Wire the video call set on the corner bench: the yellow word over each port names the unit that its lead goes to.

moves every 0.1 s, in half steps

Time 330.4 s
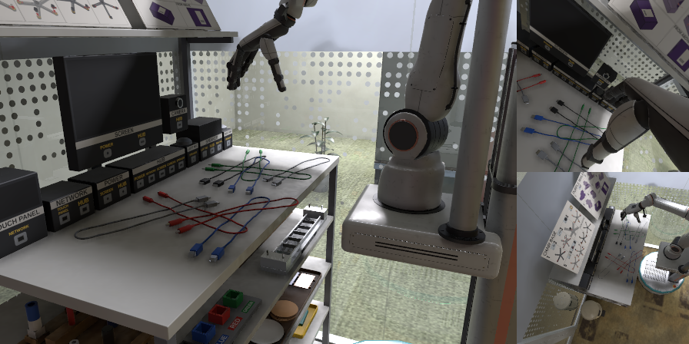C517 R497534574500600500409500541136t521485675i530648677m506649678r482650673l460647646e601467490

hold
Ri499500500m500498500
Ri497500500m500473498r500485502l500497502
Ri494500500m501437479r501441491l502469509
Ri493500499m502424446r502417458l509424494
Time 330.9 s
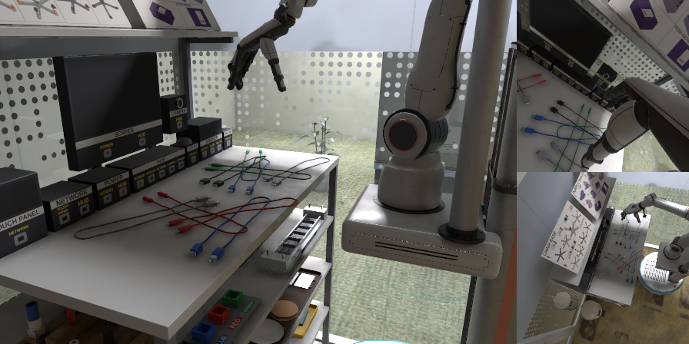C517 R497534574500600500409500541126t521485675i527648677m506615673r482625674l461637651e601467490

Rm503446440r503431425l510415454
Rm502478458r502470436l506447436
Rm501495484l501486452
R500500500m500499491r501500492l500500482
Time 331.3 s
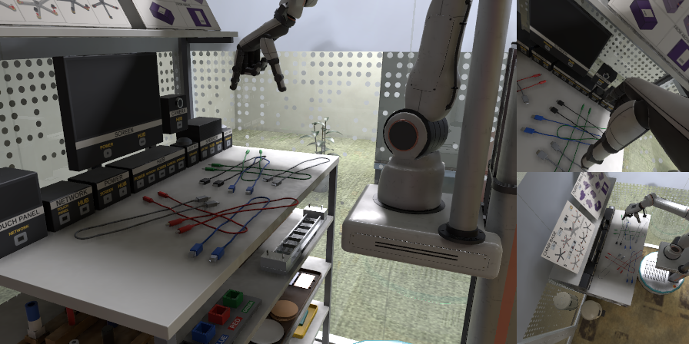C517 R497534574500600500409500542097t521484675i522643678m509562612r485557597l469554593e601467490

Ri500501500m500500494r501500497l501502492
R498510502500502500500t500506501i500496500
R493528509500508500500t500511501i500490500m500500498
R485550513500516500500t500513501i500488500
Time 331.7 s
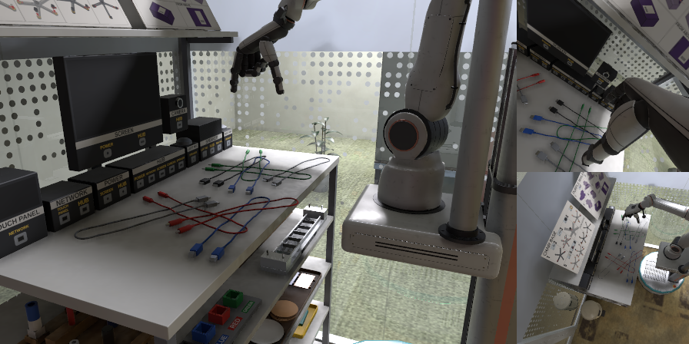C517 R496537574500600500410500544088t522491676i522637678m509562606r486557594l470556585e600467491

R479564517500526500500t500513500i500489500
R477574520500534502500t500512500i500488500
R477574520500536502500t500512500i500488500
R479568519498538504500t500513500i500489500
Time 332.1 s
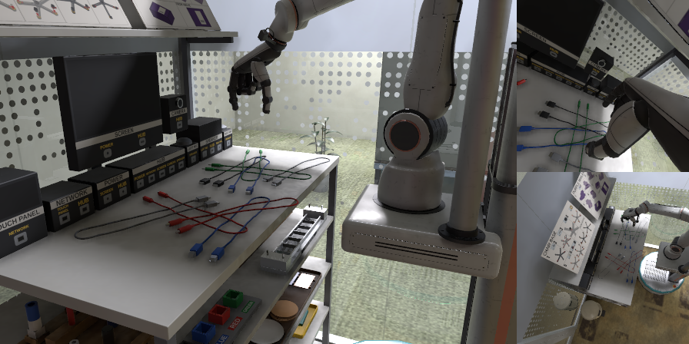C517 R492550578500600499420501560066t522505677i522624678m509562605r486557594l470556585e596466496

R479564517498538506500t500512500i500488494
R481562515497536508500t500510499i500488488
R483560515495536508500t500509494i501488481
R483556517495536510500t500510486i502490485
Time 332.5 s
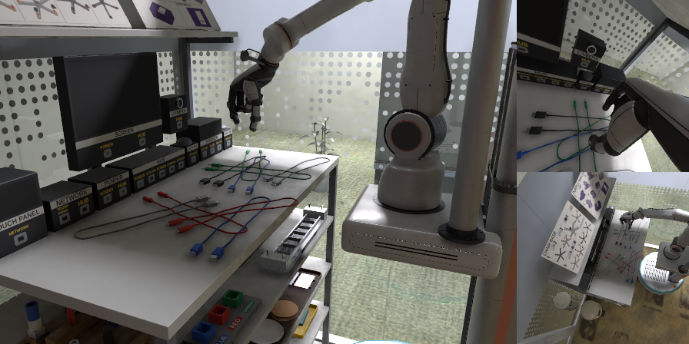C517 R487565582494600495443501582040t522521675i522604665m509562605r486557594l470556585e590466501

R483556515495534512500t501508483i502490491
R485558515495534516500t500503491i501490497
R485556515495534518500t501505491i500494499
R487552513495532518500t501510495i500495500
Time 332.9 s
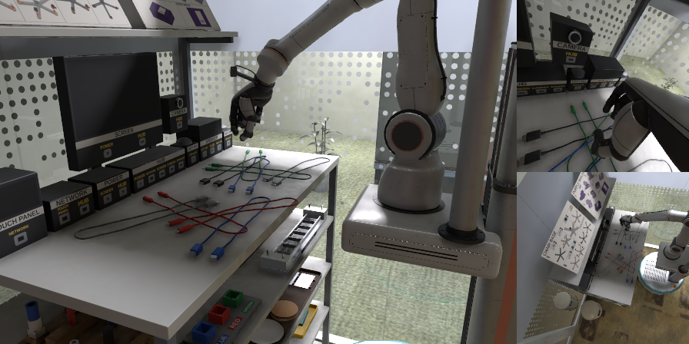C517 R483578585482598493465500594026t523530659i524593656m509561605r486557594l470556585e583467506

R485548513495528518500t502511495i501495500
R485546515497526518500t501508499
R483542517497524516500
R477540520497522516500
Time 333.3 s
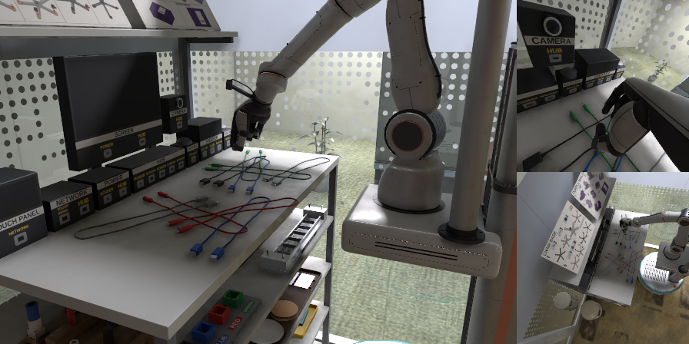C517 R478588589468595494484501599012t524541655i525588656m509561605r486557594l470556585e576468511

R474536524499520516500t500501500
R470530526501518514500t500501500
R472522524501514512500t500502500
R485508513t501500499i500499499l500500499
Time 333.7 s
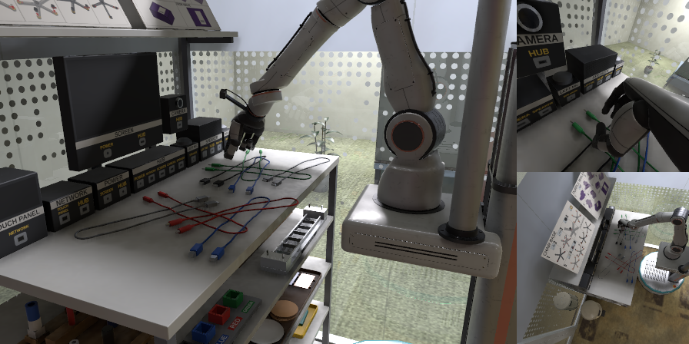C517 R472595594459591498496501600011t524543655i525588656m509561605r486557594l470556585e567471517

R496498504t501506498i501493498m500500498r500500497l500500497
Rt500501500i499500500m500501500r499500500l500500499
Rt500506498i500496498m500500499r500500498l500500499
Rt499500501i499503501m500500502r500500501l500500501
